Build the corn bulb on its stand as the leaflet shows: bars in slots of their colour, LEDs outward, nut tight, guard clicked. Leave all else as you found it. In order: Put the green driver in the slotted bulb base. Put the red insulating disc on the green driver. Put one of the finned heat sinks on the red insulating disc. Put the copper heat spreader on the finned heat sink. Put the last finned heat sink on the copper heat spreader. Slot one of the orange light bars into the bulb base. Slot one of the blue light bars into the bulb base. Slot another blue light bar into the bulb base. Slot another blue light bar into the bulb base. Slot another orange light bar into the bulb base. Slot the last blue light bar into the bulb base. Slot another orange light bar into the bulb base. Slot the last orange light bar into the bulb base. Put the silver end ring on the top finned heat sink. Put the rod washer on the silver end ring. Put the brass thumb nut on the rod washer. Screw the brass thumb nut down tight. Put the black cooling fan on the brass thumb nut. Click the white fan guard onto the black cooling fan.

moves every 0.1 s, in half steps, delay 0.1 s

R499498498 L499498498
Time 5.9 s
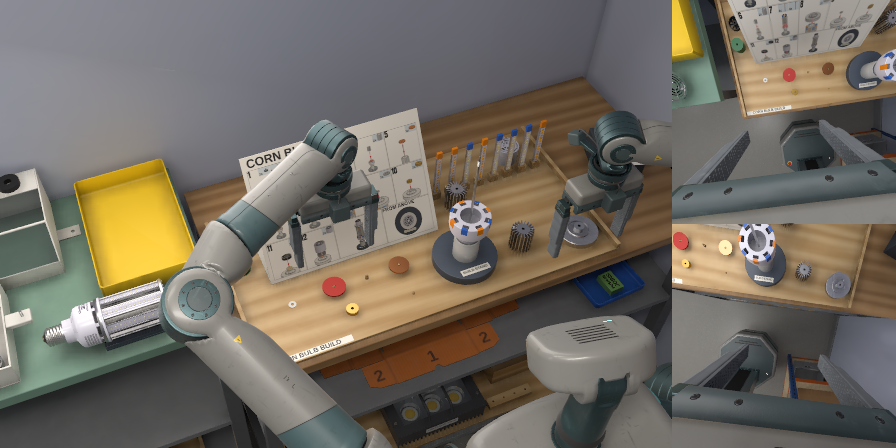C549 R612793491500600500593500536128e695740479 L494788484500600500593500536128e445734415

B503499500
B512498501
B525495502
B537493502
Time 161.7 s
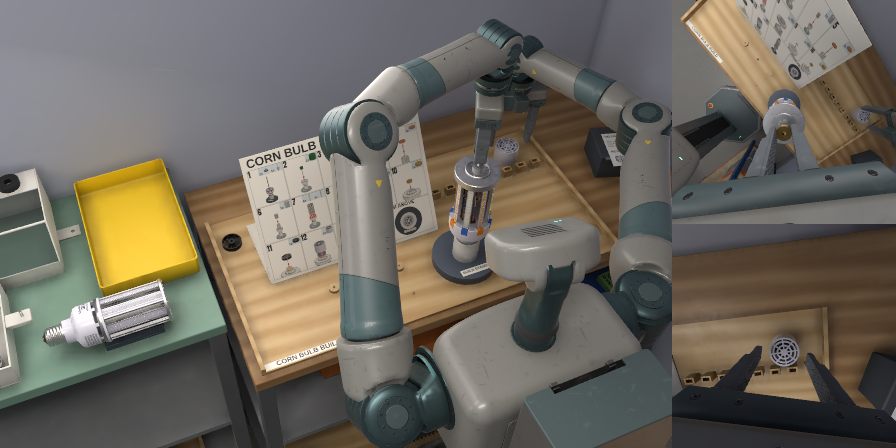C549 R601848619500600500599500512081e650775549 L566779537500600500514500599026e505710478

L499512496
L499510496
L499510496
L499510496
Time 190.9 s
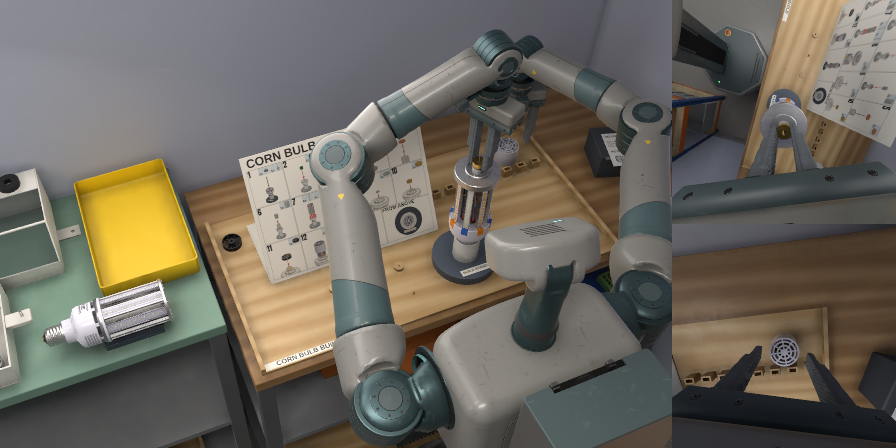C549 R601848619500600500599500512081e651775549 L567785538500600500426500568023e498750501

L498496494499410498500e485412463
L496494495500370500500e487400456
L496494495500356500500
L499496498500352500500e503450476
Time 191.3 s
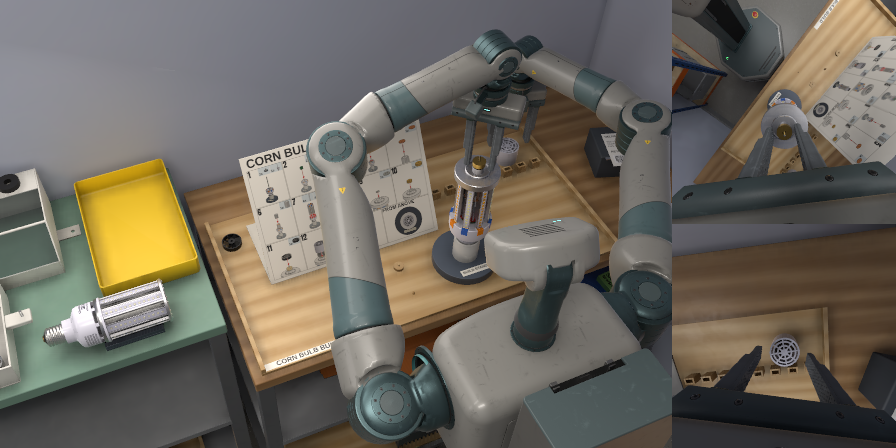C549 R601848619500600500599500512081e650775549 L567785537500600499404500526038e496739496

L500498500500350500500
L499498498500350500500e506460479
L499498496500350500500
L499496496500350500500e511458477
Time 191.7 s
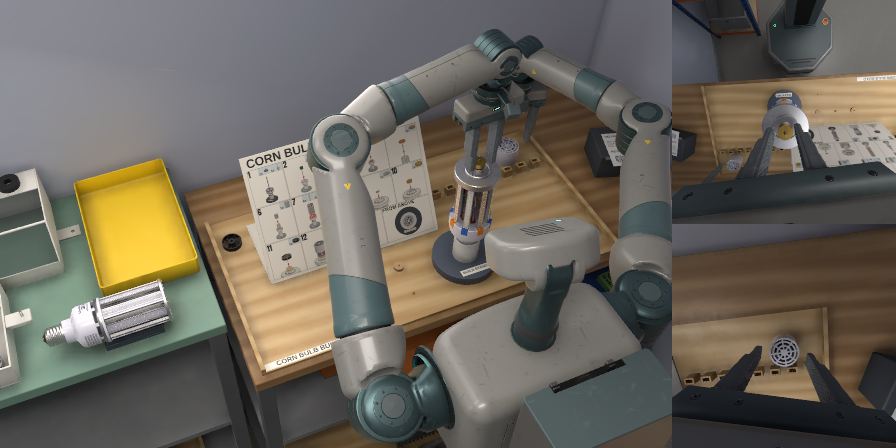C549 R601848619500600500599500512081e650775549 L567785538500600499416500446038e496731492

L499498496500362500500
L499498496500420500500
L499498496500486500475
L497498499500538500500e501516510
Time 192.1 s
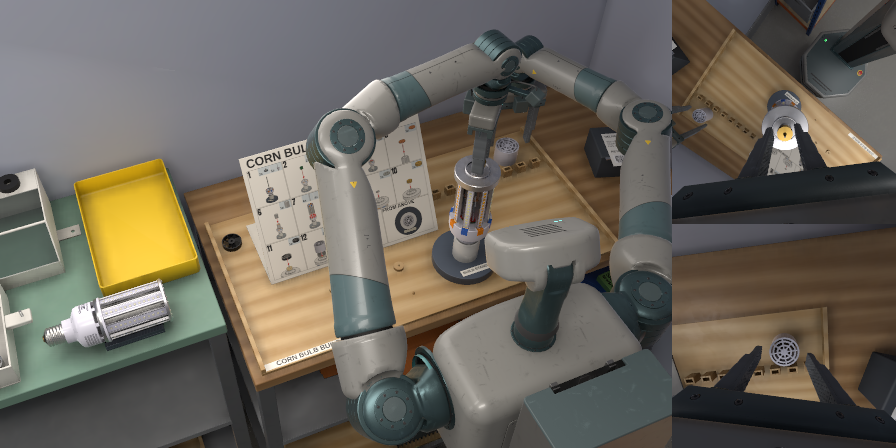C549 R602847619500600500599500512081e651775549 L567785537501600500467500406038e497725488

L497498499500562500500
L498498501502568499500
L500498500502570499500e499524515
L500498500502572499500
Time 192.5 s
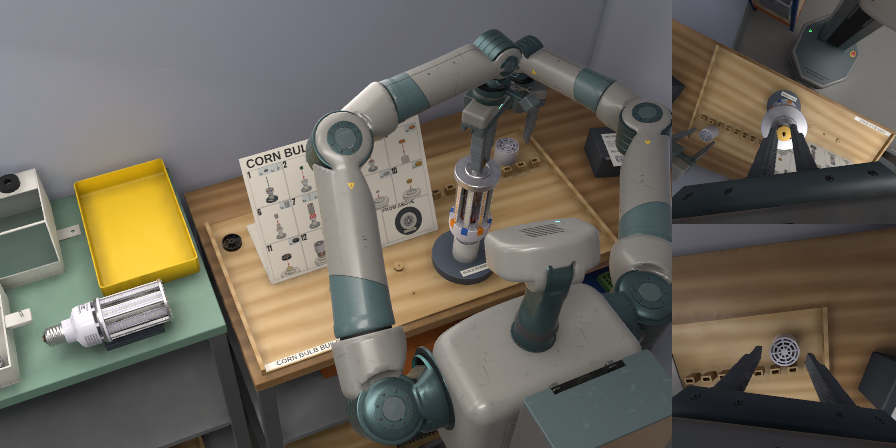C549 R601847619500600500599500512081e650775549 L567785537500600499440499420023e497727490

L500498500502572499500
L500498500502572499500e500524513
L500498500501572497500
L500498500501574497500
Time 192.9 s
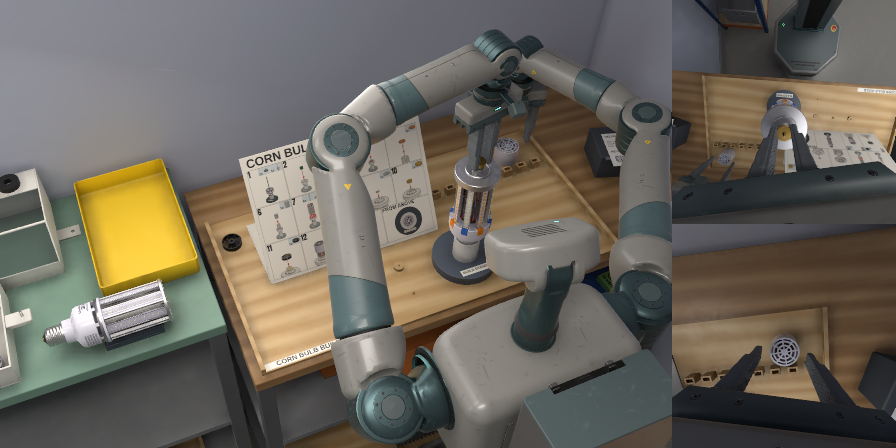C549 R601848619500600500599500512081e650775549 L567785537500600499415500448023e496730492

L500498500501574497500e500522513
L500498500501574497500
L502498499501570497500
L502498499501558497500
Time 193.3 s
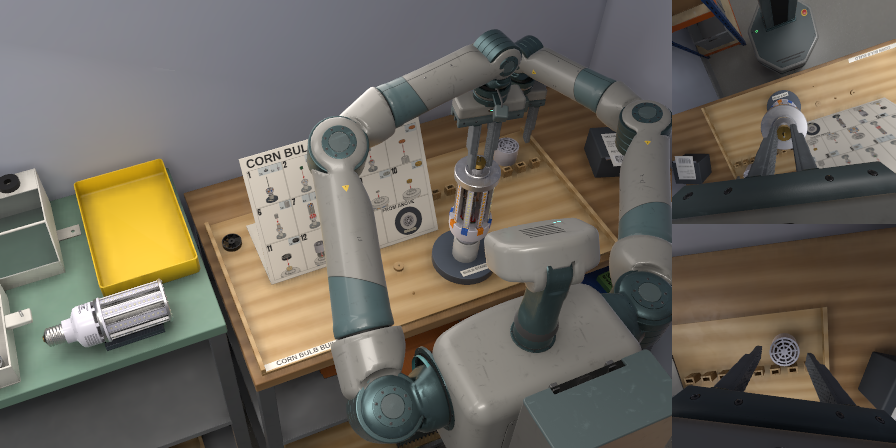C549 R601847619500600500599500512081e650775549 L567785537500600499401500484023e496733493

L502498499501546497500
L502498499501536497500
L503498501501530497500
L503498501501528497500e499508504
